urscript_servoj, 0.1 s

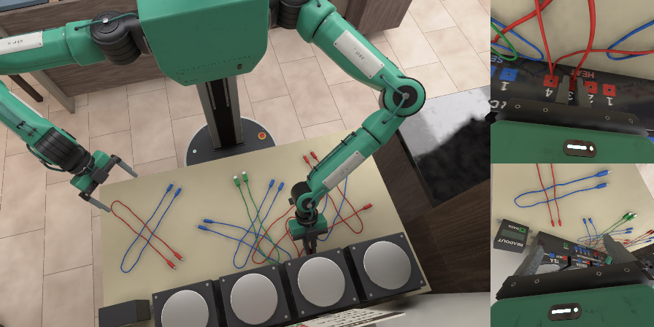R joints 83 95 -89 135 90 -56 -7, 427 -352 258, 34 36 -87, -72 69 0, 110. L joints 78 33 -113 94 29 -53 92, 693 165 50, 65 -1 -76, 1 100 0, 11. Torso joints 757. Base. Camera 800 -32 1098, -40 5 -91, 23 97 -4
servoj([1.4530, 1.6520, -1.5493, 2.3572, 1.5667, -0.9757, -0.1170]) # right
rq_move(0) # right
servoj([1.3696, 0.5832, -1.9763, 1.6425, 0.5117, -0.9272, 1.6108]) # left
rq_move(229) # left
set_torso([0.757])
set_base([0.000, 0.000, 0.0000])

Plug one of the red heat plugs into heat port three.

servoj([1.4531, 1.6537, -1.5496, 2.3583, 1.5669, -0.9751, -0.1179]) # right
servoj([1.3689, 0.5830, -1.9764, 1.6471, 0.5097, -0.9284, 1.6125]) # left
rq_move(255) # left
set_base([0.000, 0.000, -0.0001])
